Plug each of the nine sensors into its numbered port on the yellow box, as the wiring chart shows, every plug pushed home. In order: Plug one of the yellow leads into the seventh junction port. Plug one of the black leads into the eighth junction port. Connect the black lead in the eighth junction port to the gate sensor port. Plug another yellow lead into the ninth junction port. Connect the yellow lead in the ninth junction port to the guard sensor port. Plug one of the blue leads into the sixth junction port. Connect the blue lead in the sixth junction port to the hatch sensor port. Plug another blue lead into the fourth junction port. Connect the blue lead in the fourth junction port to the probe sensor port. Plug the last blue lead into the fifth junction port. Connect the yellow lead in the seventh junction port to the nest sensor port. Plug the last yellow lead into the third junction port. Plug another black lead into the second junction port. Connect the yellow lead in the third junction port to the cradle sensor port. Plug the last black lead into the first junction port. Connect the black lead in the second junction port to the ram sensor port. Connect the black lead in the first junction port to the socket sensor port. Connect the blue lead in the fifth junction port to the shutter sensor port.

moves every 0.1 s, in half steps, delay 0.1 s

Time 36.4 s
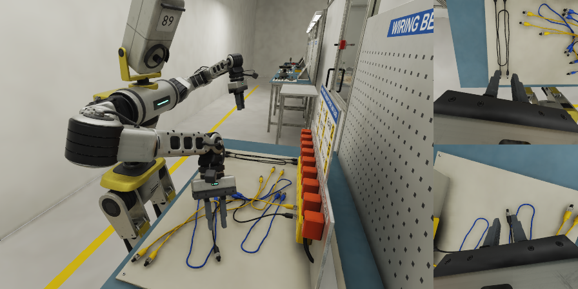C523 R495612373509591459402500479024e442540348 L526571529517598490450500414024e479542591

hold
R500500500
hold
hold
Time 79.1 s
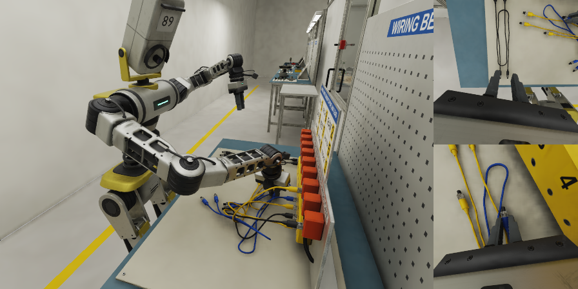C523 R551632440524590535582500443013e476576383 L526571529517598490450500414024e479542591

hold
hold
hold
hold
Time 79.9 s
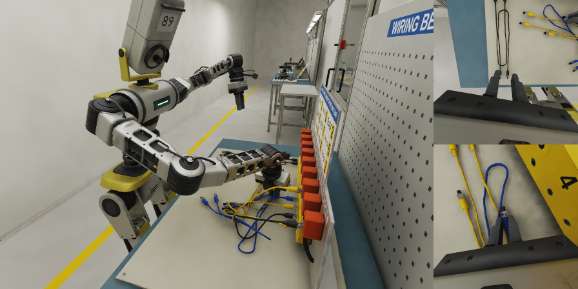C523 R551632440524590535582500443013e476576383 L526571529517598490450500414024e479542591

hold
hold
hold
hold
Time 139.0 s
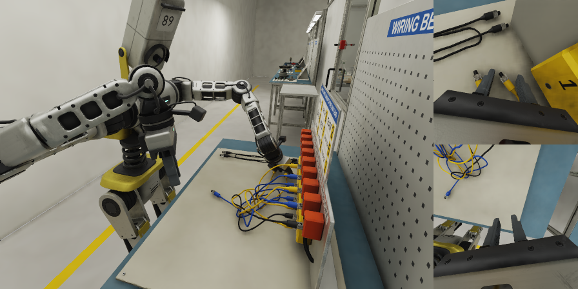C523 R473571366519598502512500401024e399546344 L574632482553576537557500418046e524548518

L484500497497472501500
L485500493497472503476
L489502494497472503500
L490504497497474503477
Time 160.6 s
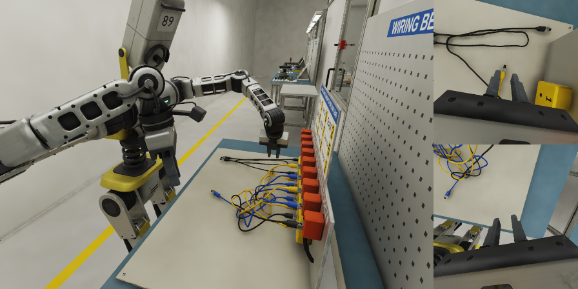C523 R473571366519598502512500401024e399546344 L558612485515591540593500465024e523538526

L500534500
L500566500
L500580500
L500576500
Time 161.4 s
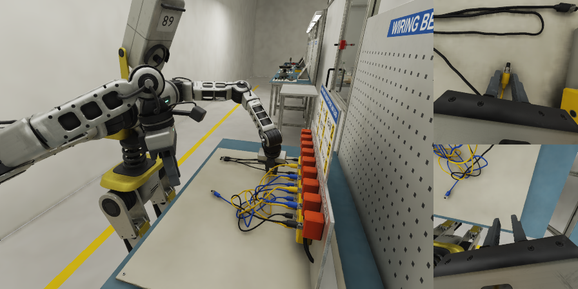C523 R473571366519598502512500401024e399546344 L558632485515590540593500464024e524549522

hold
L500504500500500500476
hold
L500504500
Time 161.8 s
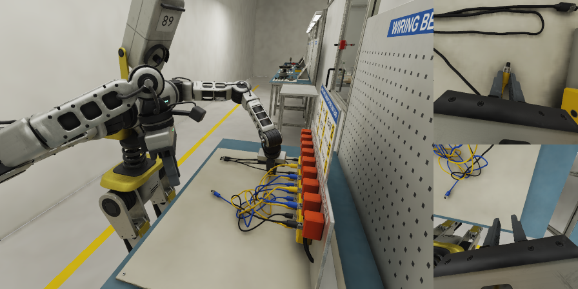C523 R472571366519598502512500401024e399546344 L558632485516590540593500464014e524550522

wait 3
L501476503
L504446506497504501500
L516414516498514499500
L523402526500528500500e491434546
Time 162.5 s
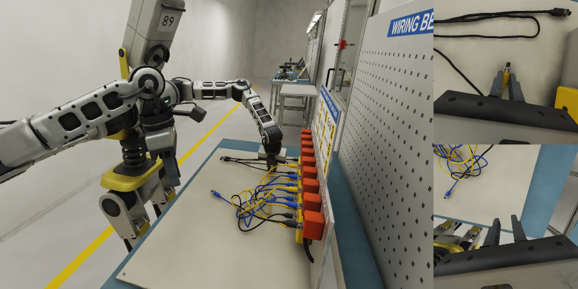C523 R473571366519598502512500401024e399546344 L558627486516591539593500463014e524546524

L530408531502548501500
L531426529502566501500
L529442526502576501500
L528450524500578500500
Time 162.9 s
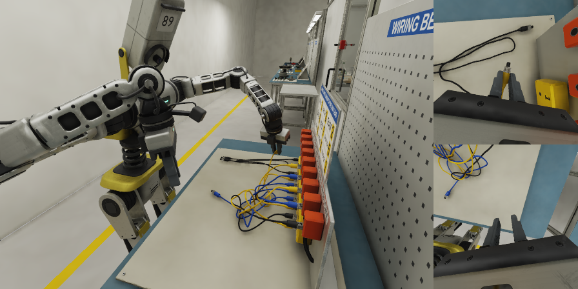C523 R473571366519598502512500401024e399546344 L565607492531590530570500428014e520533541

L525452521500580500500
L524454518500580500500
L524454518500578500500
L524456518500576500500
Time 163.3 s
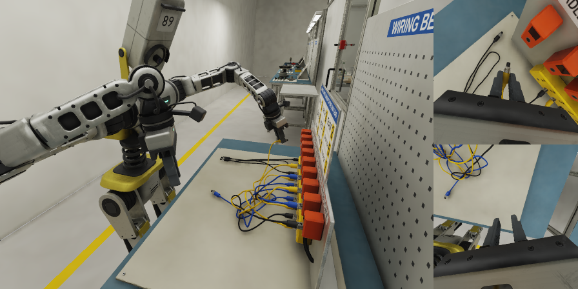C523 R473571366519598502512500401024e399546344 L570596497542591507518500402014e513531557

L525468514501570498500e475502544
L530484510501556498500
L534508499500534500500
L534526492502514501500
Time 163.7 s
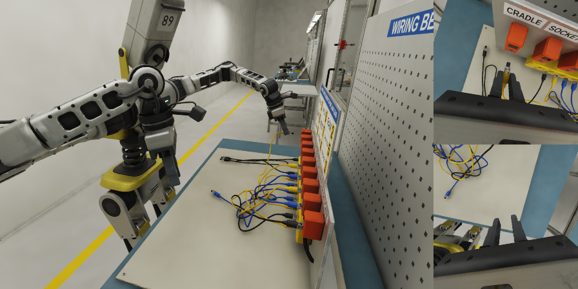C523 R472571366519598502512500401024e399546344 L576591500541590488472500404014e510532563

L523520493
hold
hold
hold
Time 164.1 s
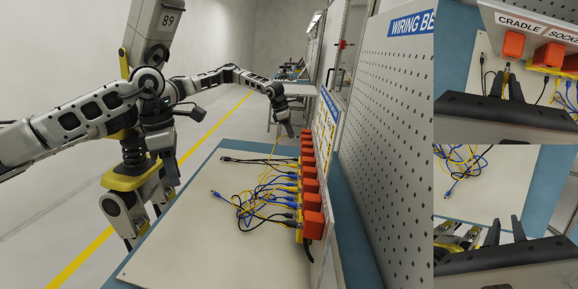C523 R473571366519598502512500401024e399546344 L580594498541590487469500405014e512533560

hold
hold
L507500498
L514500496498500499500
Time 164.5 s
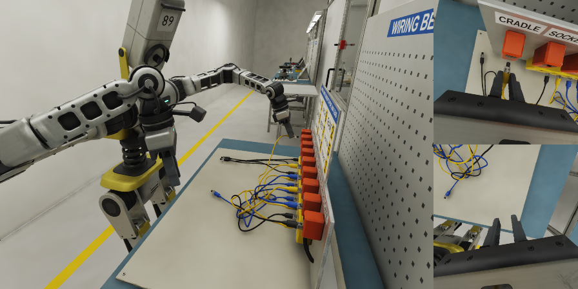C523 R473571366519598502512500401024e399546344 L580594498541590487469500405014e512533560

L517500493
L517500493
L522500490
L525500489
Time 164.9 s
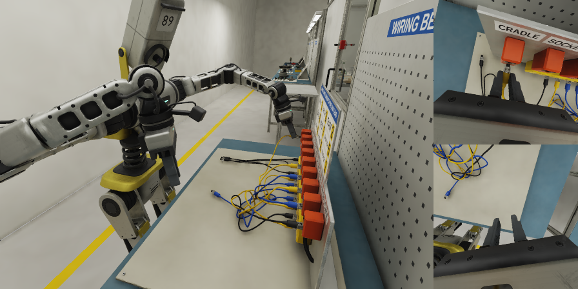C523 R472571366519598502512500401024e399546344 L583594498541590487469500405014e514534557

L522500490
L517500493
hold
hold
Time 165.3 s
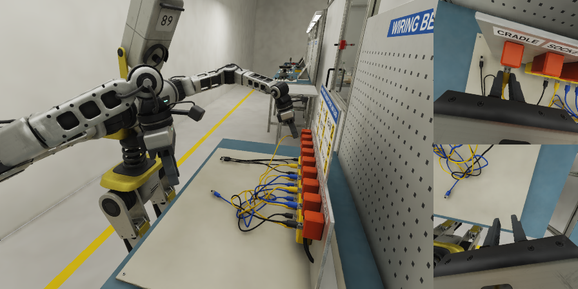C523 R472571366519598502512500401024e399546344 L584594497540591487469500405014e514534556

L508500496
L498500499
L496500499
L497500497500502500515
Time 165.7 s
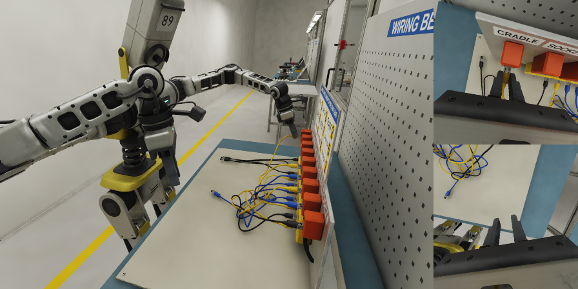C523 R473571366519598502512500401024e399546344 L584594497541590487469500405014e514534557

L497500497500502500510
L498500499500500500500
hold
L499496502
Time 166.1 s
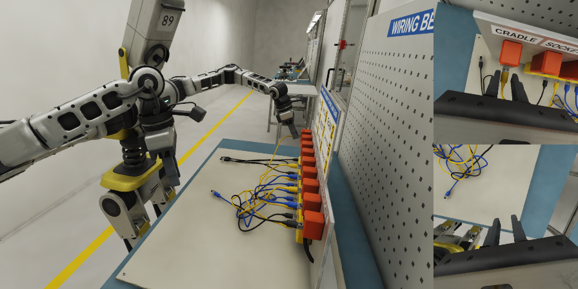C523 R473571366519598502512500401024e399546344 L584594497541590487469500405024e514534558

L491476503500498500500
L479456508500490500500
L463464515500464500500
L451488522500440500500e487472506
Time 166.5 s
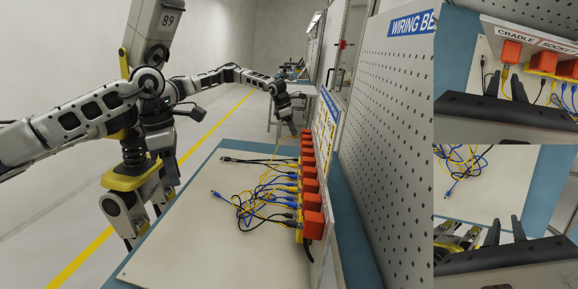C523 R473571366519598502512500401024e399546344 L581588498542590489475500403024e512531560

L445502526500426500500
L443504526499420502500
L439506524499418502500
L437510526499418502500
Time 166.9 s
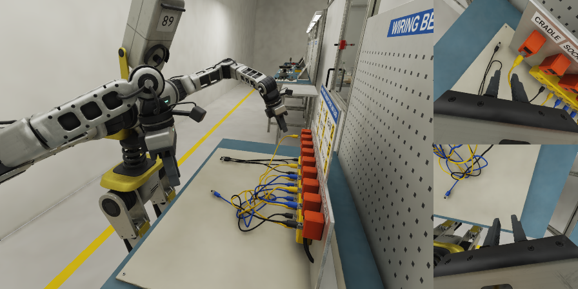C523 R472571366519598502512500401024e399546344 L570588503542590509522500403024e511527559

L438516524499420504500
L436520523496420507500e506498487
L435524519489420509500e501500498
L436526517484422510500e497508510
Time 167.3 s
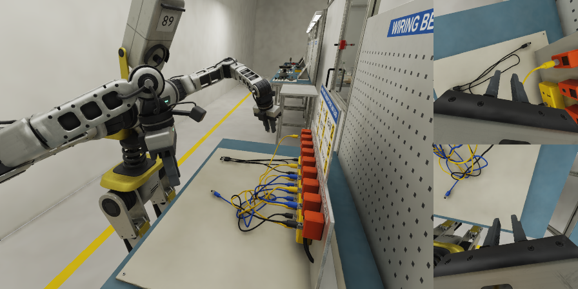C523 R473571366519598502512500401024e399546344 L556591508528591530574500432024e512526556

L436528517482422509500e493514521
L436526515483422507500
L437524513484422503500
L437522513487420500500
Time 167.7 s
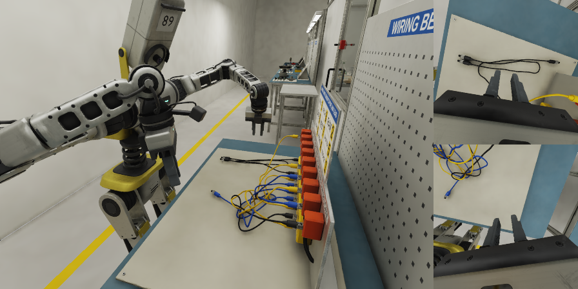C523 R473571366519598502512500401024e399546344 L542597512505596527599500484024e510528561

L438520516497420501500
L437518517507422504500e491508514
L437516517513422506500e492502510
L436514517514422509500e492506510
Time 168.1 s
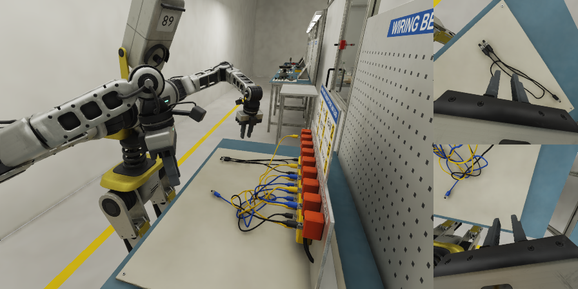C523 R473571366519598502512500401024e399546344 L529601515489597523591500542024e507532567

L436514515513422513500e487508519
L439514514510424514500
L448510510508434513500
L460508508507450511500
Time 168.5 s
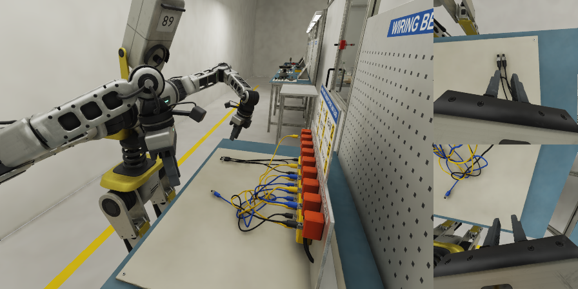C523 R473571366519598502512500401024e399546344 L514605518466592518547500588024e503535572

L478506503504472506500
hold
hold
hold
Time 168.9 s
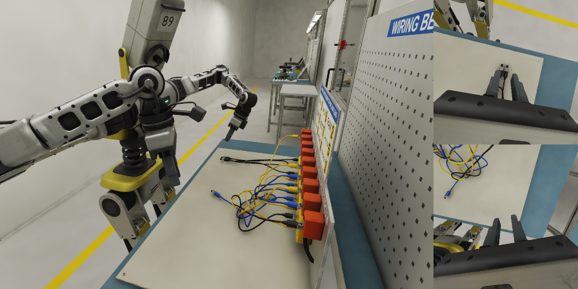C523 R473571366519598502512500401024e399546344 L509605519460591513531499595024e502536574

L516530503493500483500e488522517
L534562507486498464500e471542537
L541588511486496453500
L543598510486496453500
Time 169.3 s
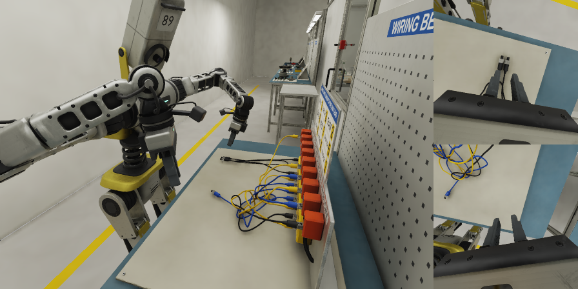C523 R472571366519598502512500401024e399546344 L515617520480598507529500596024e497542579

L528584505491498470500e484536518
L510562501495500488500
L501542498
L497528495
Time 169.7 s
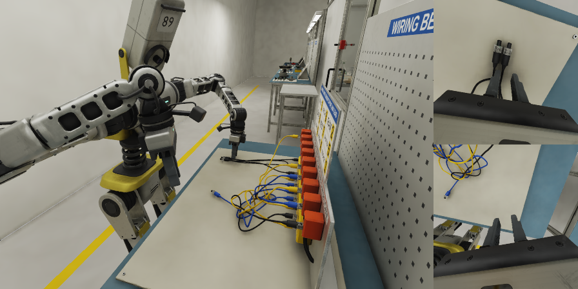C523 R473571366519598502512500401024e399546344 L519631521493600502528500596024e496547581

L490514491
L485500487
L482496496
L482496509
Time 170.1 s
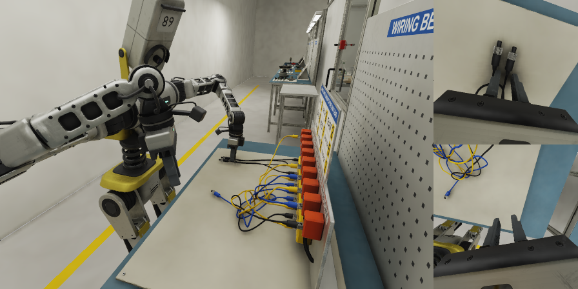C523 R473571366519598502512500401024e400546344 L516633519493600502529500596024e497548580

L476498515
L471500512501500504500
L476502509508500521500
L485502506512500540500
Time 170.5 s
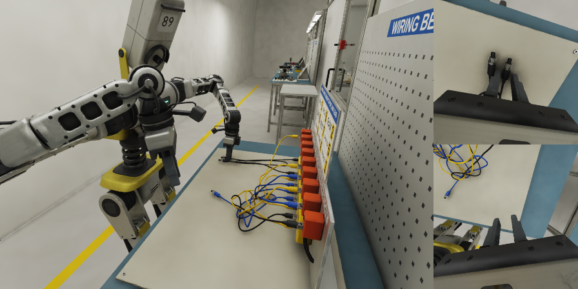C523 R472571366519598502512500401024e400546344 L511633522490599503528500596024e494549582

L491500501512500546500
L492498499512500542476
L494500500508500526500
hold
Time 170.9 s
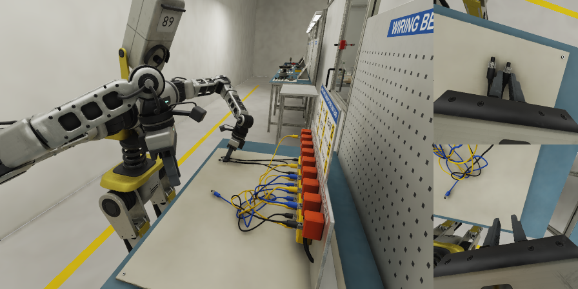C523 R473571366519598502512500401024e400546344 L509632522460591512528500596014e504549573

hold
hold
hold
L501474498
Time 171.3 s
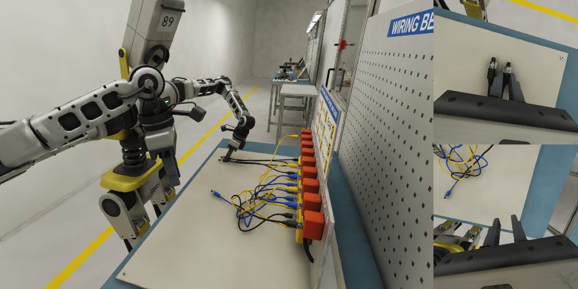C523 R473571366519598502512500401024e400546344 L509632522460591512528500596013e504549573

L506442496500504500500e494476504
L518414485500514500500e504464495
L532404473499526497500e514460482
L543416466496548492500
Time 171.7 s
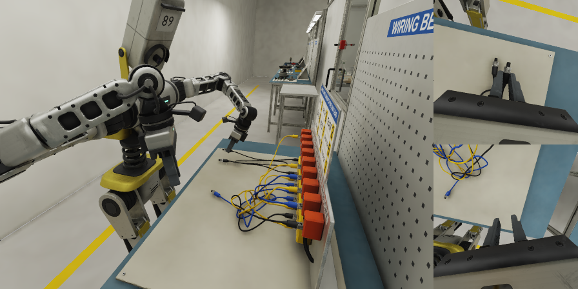C523 R472571366519598502512500401024e399546344 L513616519462591515538500592013e505543572

L548436463494568487500
L550454464490576486500
L548466463487578487500
L548474463485578489500
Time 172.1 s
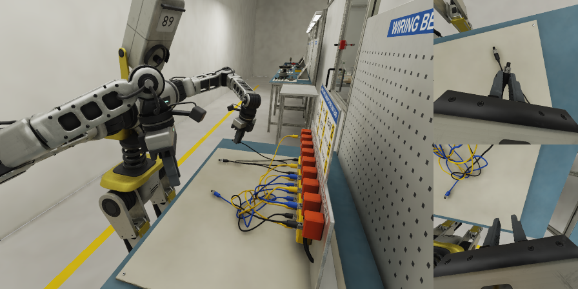C523 R473571366519598502512500401024e399546344 L522606512479595524576500565013e509538566

L547476460485578493500e512482477
L547476460490580497500
L547476460499580497500
L546478462509580499500
